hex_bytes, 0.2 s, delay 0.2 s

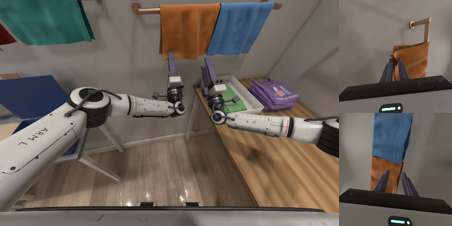R 169 262 520, -16 -45 88, -6 89 45, 44. L 5 246 554, -9 -45 89, 6 -89 -45, 17. Base. Head 0 50. Camera 1279, 0 77 64, 100 0 0

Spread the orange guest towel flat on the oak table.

800800800800800800A8F800800800800800800EA1800800800800800
